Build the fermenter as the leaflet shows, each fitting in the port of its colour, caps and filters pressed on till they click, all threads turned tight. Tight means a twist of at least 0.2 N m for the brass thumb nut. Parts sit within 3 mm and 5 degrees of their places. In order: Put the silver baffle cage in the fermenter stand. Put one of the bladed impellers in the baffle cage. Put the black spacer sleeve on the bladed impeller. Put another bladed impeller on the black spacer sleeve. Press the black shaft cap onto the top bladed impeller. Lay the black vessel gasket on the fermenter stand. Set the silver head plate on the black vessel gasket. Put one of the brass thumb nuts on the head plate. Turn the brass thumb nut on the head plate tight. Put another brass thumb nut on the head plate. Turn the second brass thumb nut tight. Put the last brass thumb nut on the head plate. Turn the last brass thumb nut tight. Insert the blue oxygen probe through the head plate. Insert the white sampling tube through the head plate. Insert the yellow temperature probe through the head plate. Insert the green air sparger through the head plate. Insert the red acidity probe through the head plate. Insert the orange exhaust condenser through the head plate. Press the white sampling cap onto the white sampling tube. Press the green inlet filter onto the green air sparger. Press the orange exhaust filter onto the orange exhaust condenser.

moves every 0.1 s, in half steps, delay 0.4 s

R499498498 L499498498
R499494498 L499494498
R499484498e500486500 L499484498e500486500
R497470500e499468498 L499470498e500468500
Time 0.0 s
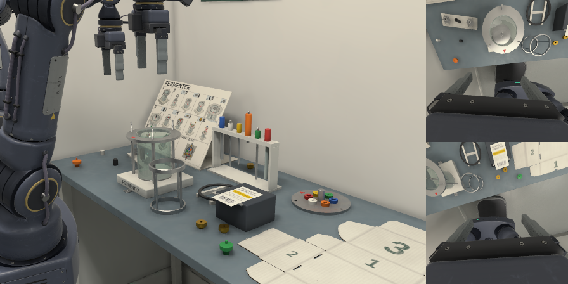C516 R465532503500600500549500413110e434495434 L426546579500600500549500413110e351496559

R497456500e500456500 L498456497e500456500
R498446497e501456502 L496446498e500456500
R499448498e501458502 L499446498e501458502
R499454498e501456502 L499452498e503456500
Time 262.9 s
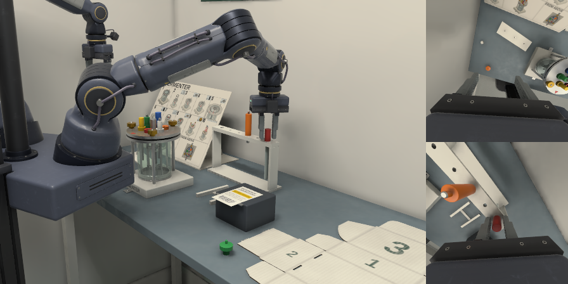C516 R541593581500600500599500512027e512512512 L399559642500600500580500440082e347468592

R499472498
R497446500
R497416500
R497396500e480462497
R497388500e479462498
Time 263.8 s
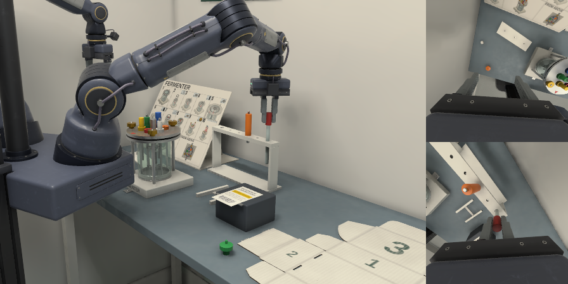C516 R542577581500600500599500511018e509505511 L399559642500600500580500440082e347468592

R441454500e476466487
R414472500e472462478
R397478500e468460476
R391482499500500500500e465462478
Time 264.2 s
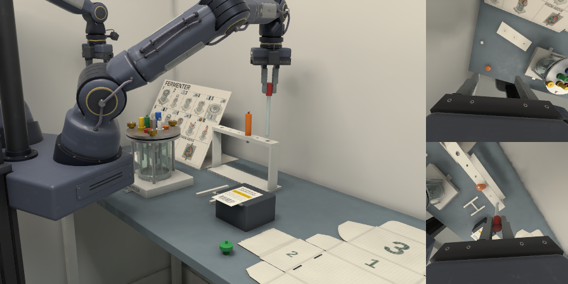C516 R541556581500600500599500512018e504498511 L399559642500600500580500440082e347468592

R387480499e463462482
R387482499e464464487
R390482500e466466490
R391482499e467470494
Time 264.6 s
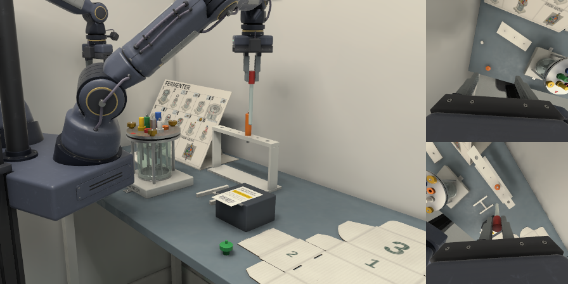C516 R525548581500600500599500511018e498490507 L399559641500600500580500440082e347468592

R390482500e469474498
R387482499e470478502
R391482499e475480506
R391482499e477484509
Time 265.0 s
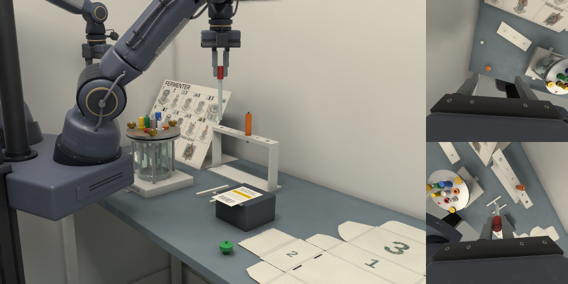C516 R502545581500600500599500512018e490481504 L399559642500600500580500440082e347468592

R391482499e483488514
R392490500
R402500501
R424520500
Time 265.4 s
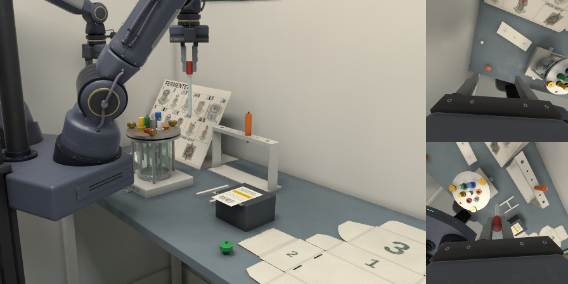C516 R479542581500600500599500512018e483476503 L399559642500600500580500440082e347468592

R450536499
R472544498
R486540498
R493530497
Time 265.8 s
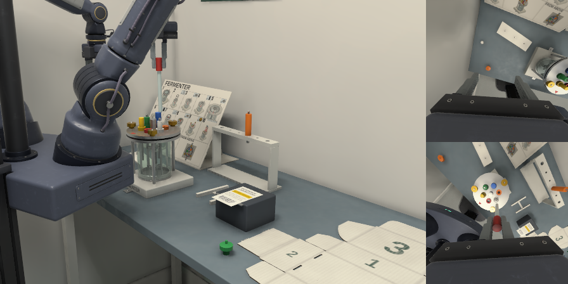C516 R457540582500600500599500512018e480474507 L399559642500600500580500440082e347468592

R498518497
hold
hold
hold
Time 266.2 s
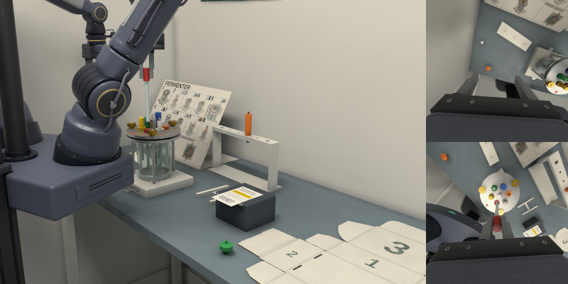C516 R450548582500600500599500512018e482475512 L399559642500600500580500440082e347468592

hold
hold
R502500499
hold
hold
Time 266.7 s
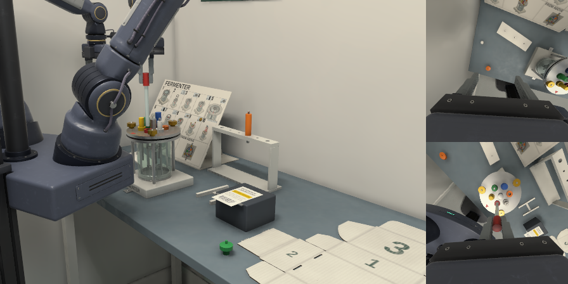C516 R450551582500600500599500512018e482475512 L399559642500600500580500440082e347468592

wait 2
R496502498499500498500
R497506500
R497508500
R499510498
R498510497
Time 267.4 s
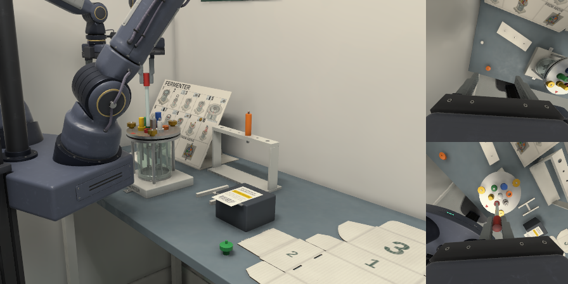C516 R450551582500600500599500512018e482476512 L399559642500600500580500440082e347468592

R500510497
R499510498e510508507
R499510498
R499510498
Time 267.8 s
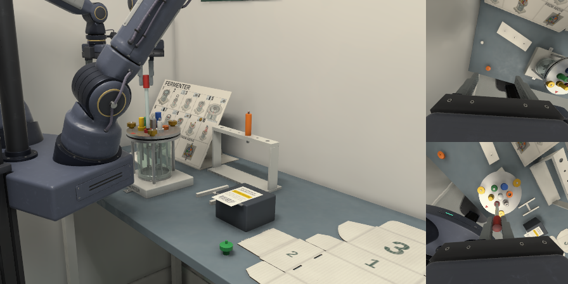C516 R450553582500600499599500512018e483476514 L399559642500600500580500440082e347468592

R499508498
hold
hold
hold
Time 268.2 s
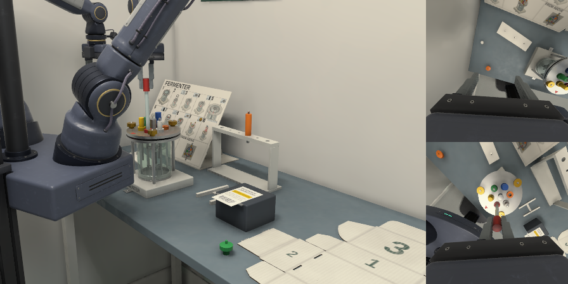C516 R450555582501600499599500512018e484477515 L399559642500600500580500440082e347468592

R499518498
R499542498
R498562497
R500572497
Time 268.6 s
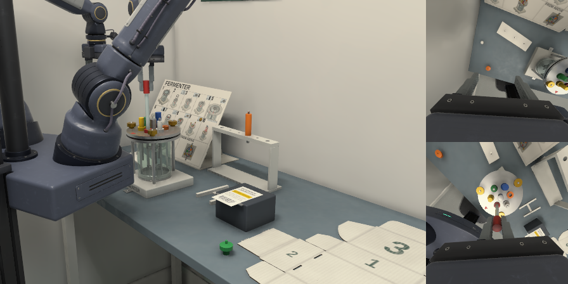C516 R450556582500600499599500512018e485477515 L399559642500600500580500440082e347468592

R500578497e525532539
R499574498
R498558497
R499542498
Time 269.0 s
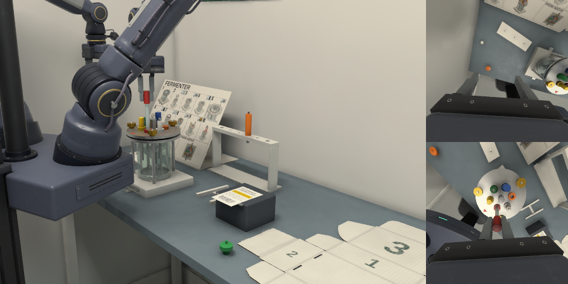C516 R450566582501600499599499512018e487479519 L399559642500600500580500440082e347468592

R499526498
R499516498500500500510
R499504498500500500507
R499500498
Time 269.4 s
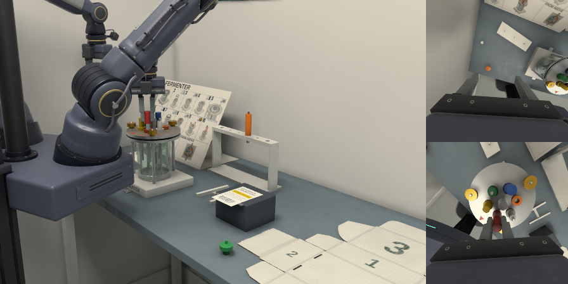C516 R450581582500600499599500512018e491485526 L399559642500600500580500440082e347468592

hold
hold
hold
R499494498
